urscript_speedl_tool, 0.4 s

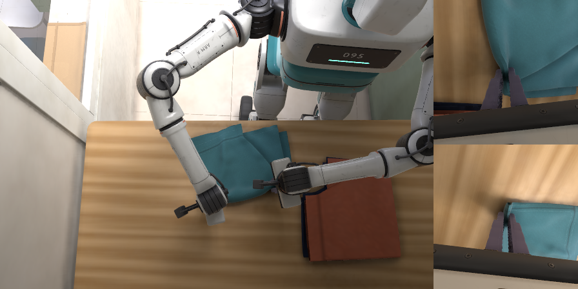R -17 1167 128, -2 99 10, -23 -11 97, 10. L 180 1167 172, -5 99 9, -23 -10 97, 13. Base. Camera 1193, 0 97 25, 100 0 0

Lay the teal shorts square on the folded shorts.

speedl(in_tool([0.000, 0.017, -0.065, -0.02, -0.01, 0.03]), a=5) # right
rq_move(240) # right
speedl(in_tool([0.001, 0.015, -0.064, -0.05, -0.01, 0.03]), a=5) # left
rq_move(236) # left
set_base([0.000, 0.000, 0.000])
